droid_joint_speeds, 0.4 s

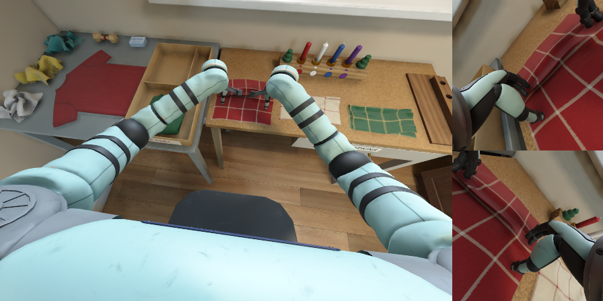R joints 47 18 -33 83 42 -96 74, 583 -90 774, -7 0 -100, 100 -3 -7, 54, tips 13 6 104, 18 75 105, 3 69 105. L joints 52 22 -41 82 46 -92 77, 587 85 774, -6 1 -100, -100 0 6, 49, tips 13 -6 104, 18 -74 105, 4 -61 104. Torso joints 213. Base. Head 7 59. Camera 138 9 1309, 36 6 -93, 12 -99 -2

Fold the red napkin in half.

[-0.01, 0.00, 0.00, 0.01, 0.00, -0.01, 0.00, 0.32, 0.000, 0.000, 0.000, 0.000, -0.006, 0.002, 0.000, 0.006, -0.001, -0.01, 0.01, 0.00, 0.03, -0.03, 0.01, 0.01, 0.52, 0.000, -0.013, 0.000, -0.001, 0.015, 0.002, 0.000, -0.008, 0.003, 0.000, 0.000, 0.000, 0.000, 0.00, 0.00]
